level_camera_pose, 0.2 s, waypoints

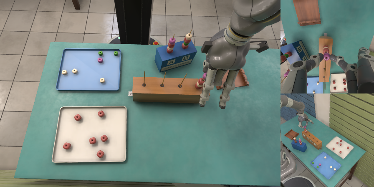R 233 505 269, 0 100 -5, -3 -5 -100, 17, tips 0 -23 175, 30 105 172, 0 17 177, -30 99 175. Base. Camera 1512, 1 93 37, 100 -1 0
R558626317500600495497495400017t500500500i500500500m500500500r500500500 B500500500

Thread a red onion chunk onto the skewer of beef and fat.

R558631318500600495497495400002t500504499i500501500m500495499
